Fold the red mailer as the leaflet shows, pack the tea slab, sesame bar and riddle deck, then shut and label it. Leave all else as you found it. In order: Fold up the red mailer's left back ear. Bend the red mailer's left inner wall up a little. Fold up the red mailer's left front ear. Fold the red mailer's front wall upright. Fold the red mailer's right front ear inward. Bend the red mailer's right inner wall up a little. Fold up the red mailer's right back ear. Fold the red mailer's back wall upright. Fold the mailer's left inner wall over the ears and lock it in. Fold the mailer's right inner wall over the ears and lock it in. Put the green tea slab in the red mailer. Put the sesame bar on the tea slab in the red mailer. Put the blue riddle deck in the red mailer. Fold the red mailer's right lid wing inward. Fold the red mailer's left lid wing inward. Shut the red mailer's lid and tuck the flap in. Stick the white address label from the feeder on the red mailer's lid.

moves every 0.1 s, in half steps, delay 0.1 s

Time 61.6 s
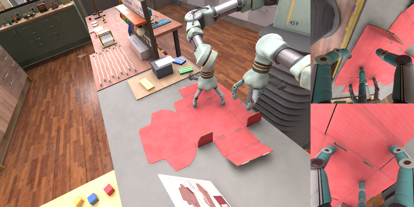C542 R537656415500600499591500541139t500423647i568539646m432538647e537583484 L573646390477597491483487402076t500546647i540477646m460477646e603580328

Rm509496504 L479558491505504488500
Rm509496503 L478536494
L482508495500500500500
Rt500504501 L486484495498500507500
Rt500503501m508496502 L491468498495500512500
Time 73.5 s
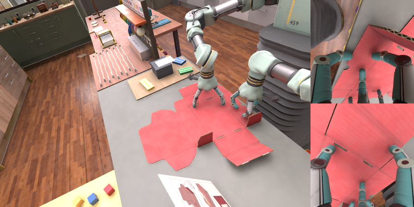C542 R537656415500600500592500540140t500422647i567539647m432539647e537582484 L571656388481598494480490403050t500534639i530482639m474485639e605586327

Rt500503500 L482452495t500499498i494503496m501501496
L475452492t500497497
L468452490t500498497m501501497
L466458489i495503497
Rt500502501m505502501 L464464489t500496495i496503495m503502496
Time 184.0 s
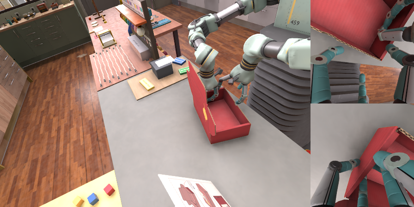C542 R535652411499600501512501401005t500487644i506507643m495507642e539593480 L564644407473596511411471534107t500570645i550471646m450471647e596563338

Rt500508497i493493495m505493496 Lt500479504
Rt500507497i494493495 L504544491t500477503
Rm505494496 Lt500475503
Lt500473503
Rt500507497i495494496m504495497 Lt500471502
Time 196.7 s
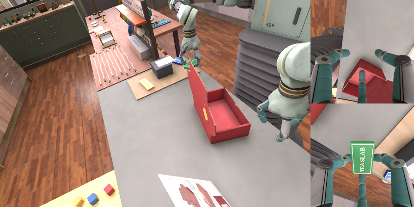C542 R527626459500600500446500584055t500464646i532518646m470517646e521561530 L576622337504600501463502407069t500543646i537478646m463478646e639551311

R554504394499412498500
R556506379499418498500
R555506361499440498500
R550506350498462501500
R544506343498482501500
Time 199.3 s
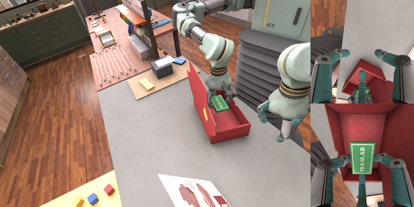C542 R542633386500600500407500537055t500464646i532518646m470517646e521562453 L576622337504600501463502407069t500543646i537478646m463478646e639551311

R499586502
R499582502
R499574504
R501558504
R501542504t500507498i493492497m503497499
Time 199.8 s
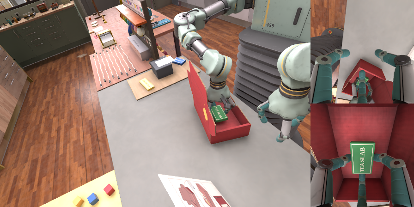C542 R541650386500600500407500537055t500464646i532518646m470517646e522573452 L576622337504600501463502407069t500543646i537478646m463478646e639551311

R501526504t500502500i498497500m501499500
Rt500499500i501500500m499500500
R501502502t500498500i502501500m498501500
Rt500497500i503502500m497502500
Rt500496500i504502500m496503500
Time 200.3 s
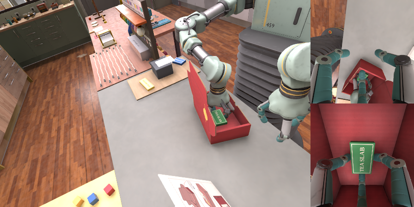C542 R541656386500600500407500538059t500462647i533518646m469517646e522577451 L576622337504600501463502407069t500543646i537478646m463478646e639551311

Rt500495500i505503500m494504500
Ri505503500m494504500
Rt500497500i505503501m494504501
Ri504503501
Rt500501500
Rt500501500
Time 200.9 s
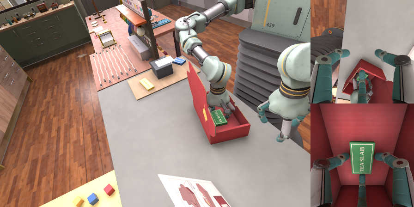C542 R541656386500600500407500538071t500456647i538522647m463522647e522577451 L576622337504600501463502407069t500543646i537478646m463478646e639551311

hold
hold
R507448504i503501500m497501500
R513398509t500499500
R519356524i501500500m499500500
R524356549i499499500m501499500
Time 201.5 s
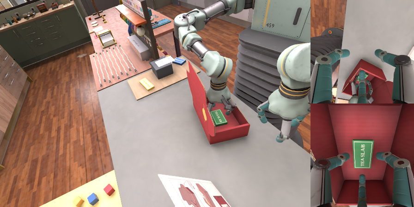C542 R542647387500600500407500538075t500457647i540523647m460523647e522573452 L576622337504600501463502407069t500543646i537478646m463478646e639551311

R527388590
R524424628t500499500e468452602
R515454655e465476623
R501470665t500498500
R481480667t500499500
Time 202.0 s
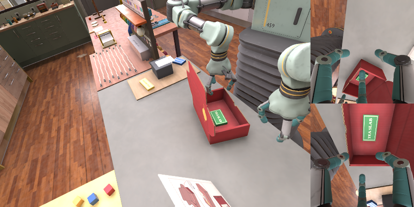C542 R546629407500600499407500537074t500455647i539522647m461522647e516558467 L576622337504600501463502407069t500543646i537478646m463478646e639551311

R462488664t500499500i501501500m499501500
R446494660t500499500
R432494653
R414494640502502499500t500499500
R395494624t500499500i501501500m499501500
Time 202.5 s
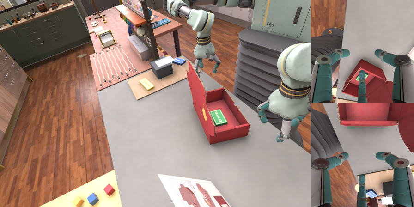C542 R536626439500600499407500537076t500454647i540523647m460523647e513556501 L576622337504600501463502407069t500543646i537478646m463478646e639551311

R374494602502506499500t500499500
R359494584502506499500t500498500i502501500m498501500
R348492566502508499500
R343494557501508502500
R341496549501508502500
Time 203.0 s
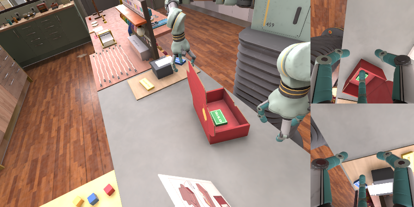C542 R510626457501600500409501541080t500452647i541524647m459524647e519556526 L576622337504600501463502407069t500543646i537478646m463478646e639551311

R340498545501506502500t500499500i501500500m499501500
R340502543501506502500
R339506542501506502500t500498500i501501500m498501500
R341510539501506502500t500499500i501501500
R346518538501506502500m499500500
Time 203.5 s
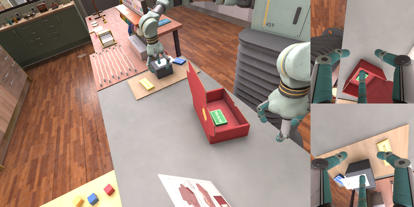C542 R477626466501600500411501546082t500451647i542524647m457525647e518557524 L576622337504600501463502407069t500543646i537478646m463478646e639551311

R376550532
R411584522501504502500
R452582513
R479554506
hold
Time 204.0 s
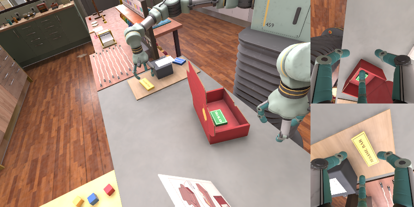C542 R456638471501600500412501548083t500451647i543525647m457525647e514565510 L576622337504600501463502407069t500543646i537478646m463478646e639551311

hold
hold
hold
hold
hold
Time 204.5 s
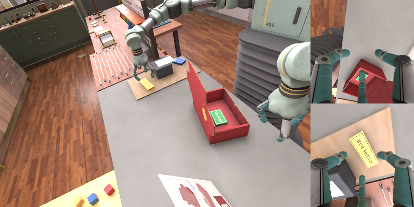C542 R455640472501600500412500548083t500451647i543525647m457525647e514566509 L576622337504600501463502407069t500543646i537478646m463478646e639551311

R503496497
hold
R505494496
hold
hold
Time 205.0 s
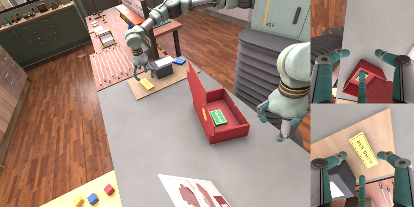C542 R455640471501600500412500548083t500451647i543525647m457525647e513566509 L576622337504600501463502407069t500543646i537478646m463478646e639551311

hold
R502520499
R502542499
R501560498
R501562498
R501556498
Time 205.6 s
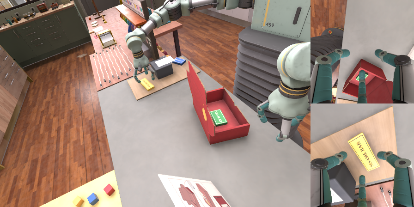C542 R455645471501600500412500548083t500451647i543525647m457525647e513569508 L576622337504600501463502407069t500543646i537478646m463478646e639551311

R502548499
R502532501
hold
hold
Rt500504500i497498500m504498500
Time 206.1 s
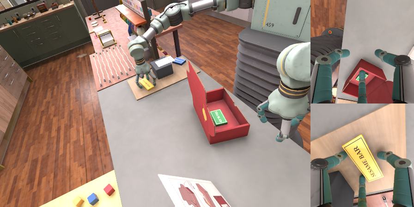C542 R455654470501600500412501548083t500451647i543525647m457525647e513575506 L576622337504600501463502407069t500543646i537478646m463478646e639551311

Rt500512500i490494500m510494500
Rt500512500m510494500
R504498501t500501500i498499500m502499500
Rt500501499i496498499m504498499
Rt500504499i492495498m508496498
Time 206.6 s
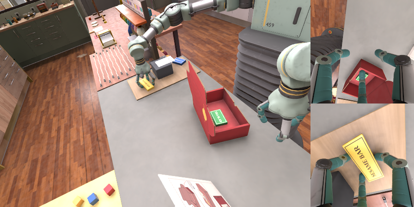C542 R455654470500600500412500548065t500460647i536521647m465520647e513575506 L576622337504600501463502407069t500543646i537478646m463478646e639551311

Rt500508498i490494497m510494497
Ri490494498m508496498
Rt500509499i487493498m510496498
Rt500508499i487492498
Rm509499499
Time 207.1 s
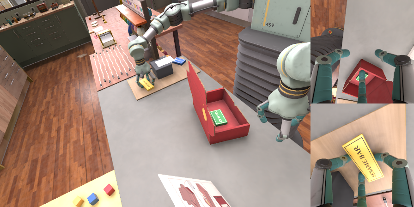C542 R455654470500600500412500548058t500464645i535521646m469515645e513575506 L576622337504600501463502407069t500543646i537478646m463478646e639551311

hold
Rt500505499m508501499
Rm508502498
Rt500504499i490494498m506501499
Rt500501500i497498500m502500500
Rt500499500i501500500m499500500
Rt500498500i502501500m498501500
Rt500497500i503502500m497502500
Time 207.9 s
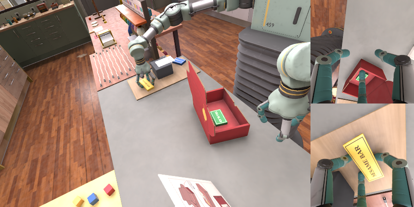C542 R455654470500600500412500548057t500465646i536521647m470514646e513575506 L576622337504600501463502407069t500543646i537478646m463478646e639551311

Rt500497500
Rm498502500
Ri502501500
Rt500496500i505503500m496503500
Rt500495500m495505500
Ri505503500
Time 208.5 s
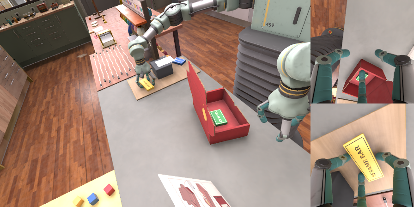C542 R455654470500600500412500548068t500459646i540523646m465517646e513575506 L576622337504600501463502407069t500543646i537478646m463478646e639551311

Rm497504501
Rt500496501i506503501m496504501
hold
Rt500495500i508504500m496503500
Rt500496500i507504500m497502500
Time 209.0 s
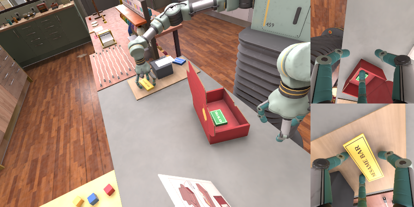C542 R455654470500600500412500548081t500453647i545526647m460523647e513575506 L576622337504600501463502407069t500543646i537478646m463478646e639551311

hold
hold
R502494501i502501500
R502474501
R502450501i500499500
R504428501i496497500
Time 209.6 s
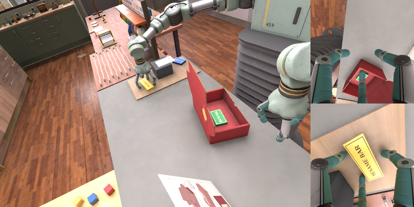C542 R455653470500600500412500548089t500450647i550529647m457525647e513575506 L576622337504600501463502407069t500543646i537478646m463478646e639551311

R504424501i493496500
R504442501
hold
hold
hold
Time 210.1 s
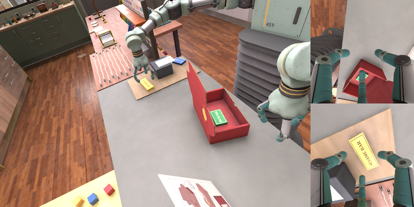C542 R455642470500600500412500548084t500450647i544525647m457525647e513568508 L576622337504600501463502407069t500543646i537478646m463478646e639551311

hold
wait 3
R505496503
hold
hold
hold
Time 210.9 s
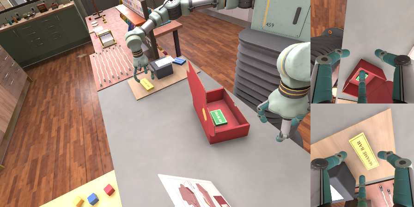C542 R455642470501600500412500548084t500450647i544525647m457525647e513567508 L576622337504600501463502407069t500543646i537478646m463478646e639551311

hold
R502526499501502502500
R501554498501504502500
R501572498
R501566498
R502544499
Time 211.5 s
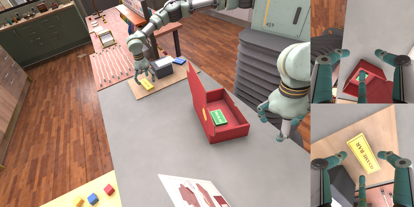C542 R455648470500600500413500550084t500450647i544525647m457525647e513571507 L576622337504600501463502407069t500543646i537478646m463478646e639551311

hold
hold
Rt500504500i497498500m504498500
Rt500512500i490494500m510494500
Rt500512500i490494500m510494500
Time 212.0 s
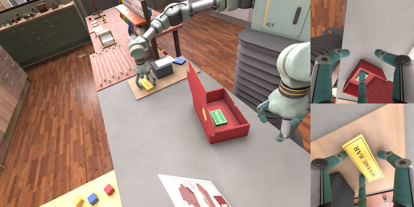C542 R455654470500600500413500550083t500451647i543525647m458524647e513575506 L576622337504600501463502407069t500543646i537478646m463478646e639551311

Rt500503500i493496500m502499500
Rt500504499i494497499m506497499
Rt500507498i490495498m510495498
Rt500510498i488493497m513493497
Ri487493497
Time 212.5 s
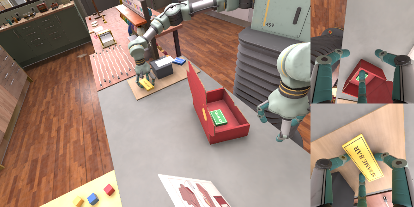C542 R455654470500600500413500550062t500462646i536520647m467518646e513575506 L576622337504600501463502407069t500543646i537478646m463478646e639551311

Rt500508499i485491497m509498498
Ri486492497m508500499
Ri487491497m508501499
Rm508502499
Rt500504499i489492498m507503499
Rt500502499i494496499m503501499
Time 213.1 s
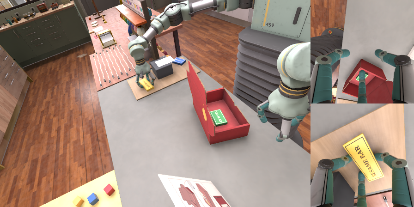C542 R455654470500600500413500550056t500466646i536521647m471514646e513575506 L576622337504600501463502407069t500543646i537478646m463478646e639551311

Rt500499500i499500500m500499500
Rt500499500i501501500m498500500
Rt500498500i501501500m498501500
hold
Rt500497500i502501500m498502500
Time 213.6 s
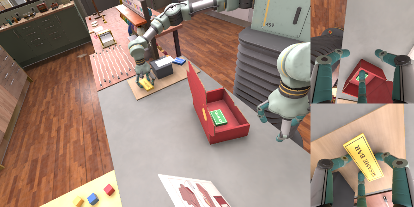C542 R455654470500600500413500550060t500464646i538522647m469514646e513575506 L576622337504600501463502407069t500543646i537478646m463478646e639551311

Rt500497500i503502500m498502500
Ri503502500m498502500
Ri503502500
hold
Rt500495500i505503500m495504500
Ri505503500m495505501
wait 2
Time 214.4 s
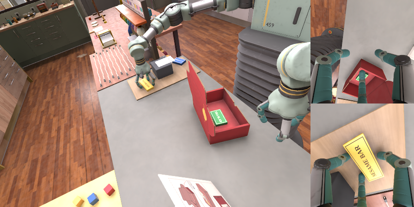C542 R455654470500600500413500550073t500457646i543525647m463519646e513575506 L576622337504600501463502407069t500543646i537478646m463478646e639551311

Rt500496501i505502500m497503500
hold
Rt500495500i506503500m495503500
Ri505503500
R504484501
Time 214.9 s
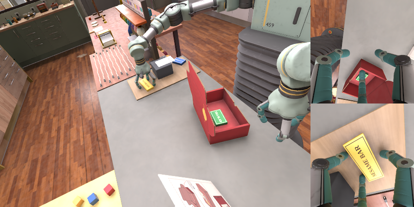C542 R455654470500600500413500550086t500452647i549528647m459524647e513575506 L576622337504600501463502407069t500543646i537478646m463478646e639551311

R504460501t500499500i501501500
R502438501i497499500
R502424501i494497500
R502432501i493496500
R504456501
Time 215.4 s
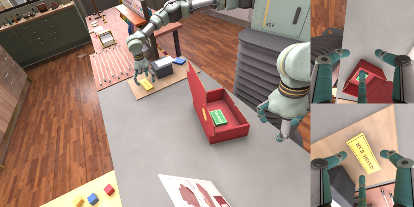C542 R455645470500600500413499550087t500450647i548528647m457525647e513570507 L576622337504600501463502407069t500543646i537478646m463478646e639551311

Ri497498500
hold
R502496501
hold
R504500501
R502526499500502500500
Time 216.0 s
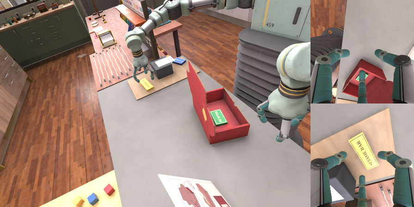C542 R455642470500600500413500550084t500450647i544525647m457525647e513567508 L576622337504600501463502407069t500543646i537478646m463478646e639551311

R502554499
R500570500
R502566499500502500500
R502544499
hold
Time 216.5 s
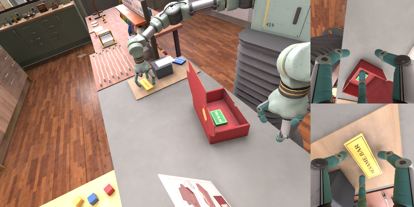C542 R454652470500600501414500551084t500450647i544525647m457525647e513573505 L576622337504600501463502407069t500543646i537478646m463478646e639551311

hold
Rt500504500i497498500m504498500
Rt500512500i489494500m510494500
Rt500512500m510494500
Rt500506500i493496500m505497500
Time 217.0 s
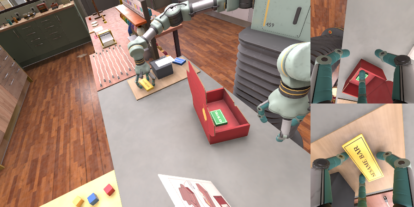C542 R454654470500600500414500551076t500455647i541523647m460523647e513575505 L576622337504600501463502407069t500543646i537478646m463478646e639551311

Rt500503499i496498499m505498499
Rt500505499i492495498m508496498
Rt500508498i489493497m511495497
Rm509496498
Rt500509498i486492497m510497498
Ri487492497
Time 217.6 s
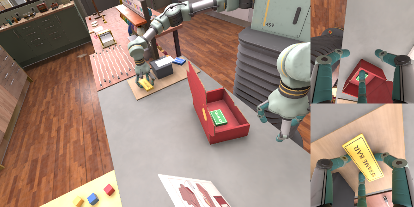C542 R454654470500600500414500551058t500464646i536520646m469515646e513575505 L576622337504600501463502407069t500543646i537478646m463478646e639551311

Rm509500499
Rt500505499
Rm508501499
Rt500503499i493496499m504501499
Rt500501500i499500500m500500499
Rt500499500i501501500m499501500
Rt500497500i502501500m498501500
Rt500496500i502501500m497502500
Ri502501500
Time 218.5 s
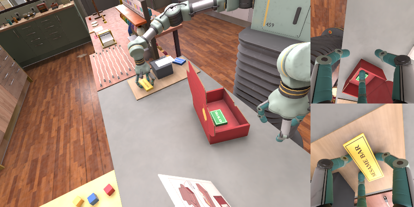C542 R454654470500600500414500551060t500464646i538522646m469515646e513575505 L576622337504600501463502407069t500543646i537478646m463478646e639551311

hold
hold
Rt500495500i505502500m495504500
Ri505503500m495505500
Rt500495501i505503500m496505501
Ri504502500
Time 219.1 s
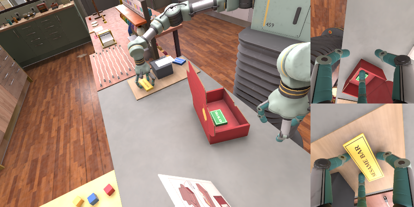C542 R454654470500600500414500551071t500458646i541524646m464519646e513575505 L576622337504600501463502407069t500543646i537478646m463478646e639551311

Rt500496501i505503501m497503501
Rt500497500i505503500
Rt500495500i507504500m495503500
hold
Ri501500500
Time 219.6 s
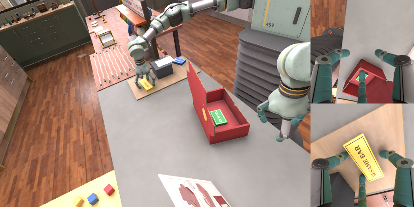C542 R454654470500600500414500551085t500452647i549528646m459524647e513575505 L576622337504600501463502407069t500543646i537478646m463478646e639551311

Ri498499500
R505484503i497498500
R504460501i497498500
R502438501i497498500
R502424499i496498500
R504432501
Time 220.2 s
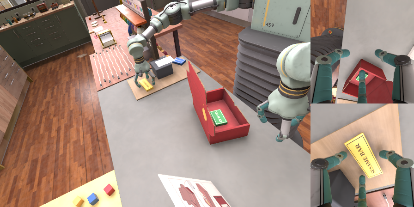C542 R454650470500600500414500551086t500450647i547527646m457525647e513572506 L576622337504600501463502407069t500543646i537478646m463478646e639551311

hold
R504478501
hold
hold
hold
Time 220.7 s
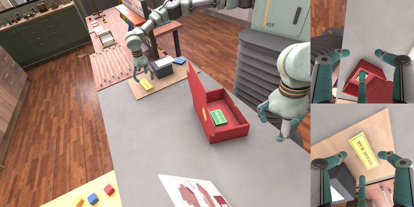C542 R454642470500600500414500551084t500450647i544525646m457525647e513568507 L576622337504600501463502407069t500543646i537478646m463478646e639551311

R502526499
R502554499498502501500
R502572499
R502568499
R502544499
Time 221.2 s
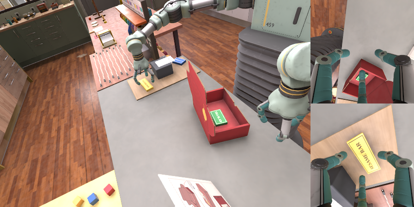C542 R454648470500600500414500552084t500450647i544525646m457525647e513572506 L576622337504600501463502407069t500543646i537478646m463478646e639551311

hold
hold
Rt500504500i496498500m504498500
Rt500512500i489494500m510494500
Rt500512500m510494500
